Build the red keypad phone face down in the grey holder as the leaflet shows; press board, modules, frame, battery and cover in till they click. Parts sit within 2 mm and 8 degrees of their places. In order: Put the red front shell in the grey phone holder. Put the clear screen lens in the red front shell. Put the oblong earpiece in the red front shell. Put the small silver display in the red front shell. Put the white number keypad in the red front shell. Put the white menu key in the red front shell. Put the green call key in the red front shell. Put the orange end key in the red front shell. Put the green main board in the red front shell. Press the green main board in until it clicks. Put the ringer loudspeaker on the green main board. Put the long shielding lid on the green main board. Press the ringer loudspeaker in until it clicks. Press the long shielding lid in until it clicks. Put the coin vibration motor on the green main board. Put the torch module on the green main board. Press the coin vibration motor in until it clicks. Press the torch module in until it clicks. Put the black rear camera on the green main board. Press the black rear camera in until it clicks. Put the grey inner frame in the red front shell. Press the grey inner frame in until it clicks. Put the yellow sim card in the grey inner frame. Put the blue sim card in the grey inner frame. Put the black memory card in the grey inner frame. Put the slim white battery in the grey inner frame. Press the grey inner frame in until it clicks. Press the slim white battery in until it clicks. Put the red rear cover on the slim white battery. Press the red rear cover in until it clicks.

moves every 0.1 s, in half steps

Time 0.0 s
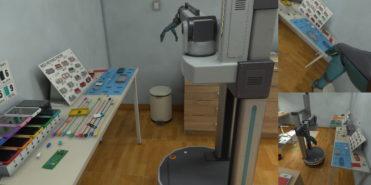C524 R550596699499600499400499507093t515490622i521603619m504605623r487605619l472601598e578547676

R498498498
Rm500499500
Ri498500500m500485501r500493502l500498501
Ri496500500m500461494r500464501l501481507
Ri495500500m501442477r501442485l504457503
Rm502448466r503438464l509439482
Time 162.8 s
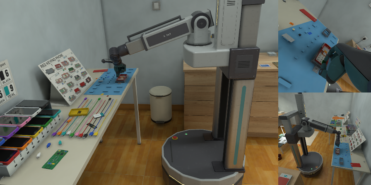C524 R455646654500600499515501599000t518536604i519559604m507532572r492528567l484531559e476589622

R545506587
R539516578502504500500
R523528548
R507536517
R500526502
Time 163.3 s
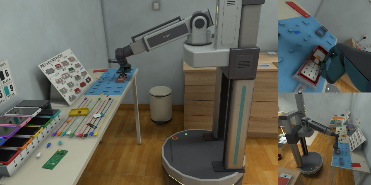C524 R462653667500600500518500598000t518536604i519559604m507532572r492528567l484531559e483593635

hold
hold
R498500500
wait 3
R496500501
hold
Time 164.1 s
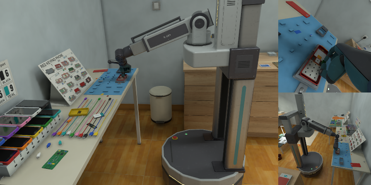C524 R461653667500600500518500598000t518536604i519559604m507532572r492528567l484531559e483594634

hold
hold
R498508502t498503498r500501498
R498516502
R498516502
R498510500500502500500
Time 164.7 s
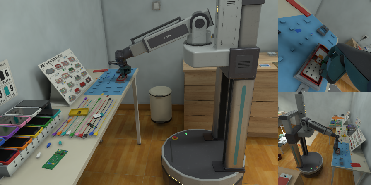C524 R461655667500600500518500598000t517536604i519559604m507532572r492529567l484531559e483596635

R498504500
Rt500502498i500496498
Rt500501499i500499499r500500499l500500501
Rt500499500i500501500r500499500l500500501
Rr500500501l501500500
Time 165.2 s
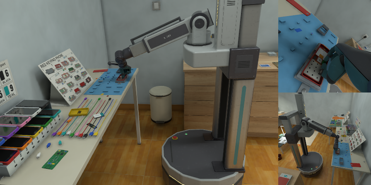C524 R461656667500600500519500598000t517536604i519560604m507532572r492529567l483531559e482597635

Rt500498500i500501500r500500499l501500500
Ri500502500m500501503r500501502l500500502
hold
hold
Rm500500502l500500502
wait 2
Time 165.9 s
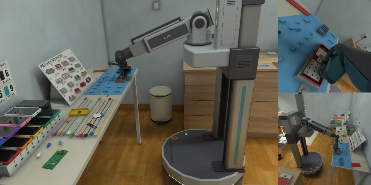C524 R461656667500600500519500598000t517534604i519562604m507533576r492530570l483531561e482597635

R504478499
R510458498
R519462494m500501505r499501503l500500502
R525476493m500502507r499500505
R517490495m499503508l500500502
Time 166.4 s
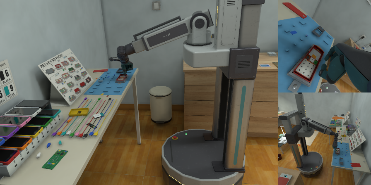C524 R466648666500600500518500598000t517534604i519562604m507534581r492530573l483531563e487590633

Rm499502506r500501505l499501507
hold
Ri499500500m500501502l499501506
R496498503500498500500
R487486509500488500500
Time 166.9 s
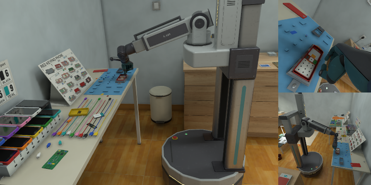C524 R465647666500600500517500599000t517534604i518562604m506536586r492531578l482532570e487589633

R476474515500474500500
R460480524500456500500
R447494531500442500500
R443500533502438500500
R442500536502436502500
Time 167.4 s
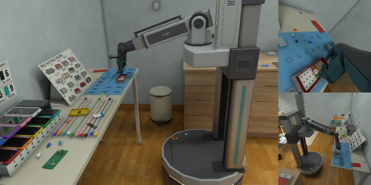C524 R453644673501600500470500595000t517534604i518562604m506536586r492531578l481532570e487586640

R442502536500434502500
R444502535500434502500
R442502536501436504500
R442500536501436504500
R442500536500436502500
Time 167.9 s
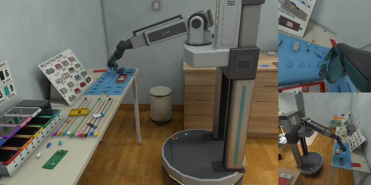C524 R437644682500600501420499560000t517534604i518562604m506536586r492531578l481532570e484587657

R442500538501436504500
R442500538501436504500
R442502538499436504500
R442504536498436502500
R447506532498442502500
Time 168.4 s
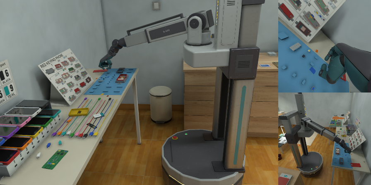C524 R422645692498600500400498504000t517534604i518562604m506536586r492531578l481532570e473589680

R465520521498462502500
R483534509498482502500
R494526501
hold
R500502500
hold
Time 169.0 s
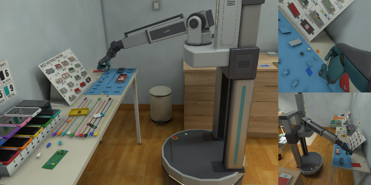C524 R419650694497600499400496491000t517534604i518562604m506536586r492531578l481532570e468594688

Rt501500500i500500501
Rt512506502i499510506m500502503r499500502
Rt534520500i497535510m498522527r498505515l500501505
Rt544537491i504563499m496572535r493546539l492520526
Rt536549477i506564485m497599514r493585530l481559529
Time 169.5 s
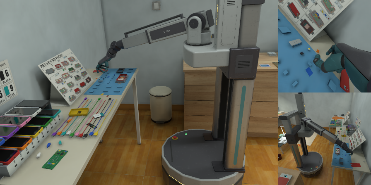C524 R419650694497600499400496492020t556558603i518609613m503577622r488552608l479541587e468594688

Rt511552469i508541483m500590486r493596503l478579509
Rt493538475i506515489r497566483l485565490
Rt493519486i504506493m502511492l495528489
Rt493504500i503500499m501495504r500509492l500508494
Rt495492511i503491508m500453522r501485511l501495504
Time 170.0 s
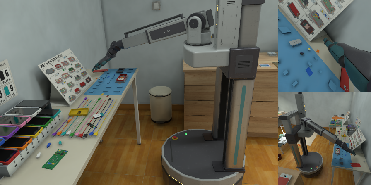C524 R419650694497600499400496491022t560601576i527636596m504640607r483636599l460612589e468594688

Rt487485517i503483515m500407505r504432517l506466513
Rt479480516i502480515m501397470r507399487l515430501
Rt479483512m502429456r507411459l518425476
Rt485491504r505454455l510448464
Rt494496501i500495503l508480471
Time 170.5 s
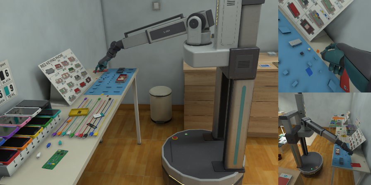C524 R419650694497600499400496492000t534580595i529615613m505530581r491528576l478530573e468594688

Ri500495503m500498492r501498491l506497491
R500504498t500498500m500499493r500499494l502500495
R504520487t500498500r500499497l502500498
R508538476m500500498r500499497
R508538478l501500499
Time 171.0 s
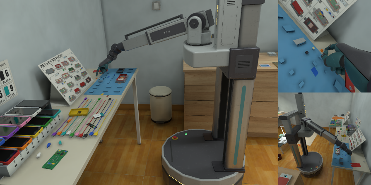C524 R420655691497600499400496492000t533578595i529610616m505529574r492526569l481528565e469597686

R506528487
R501520494
R498514498
R489508506
R480506514
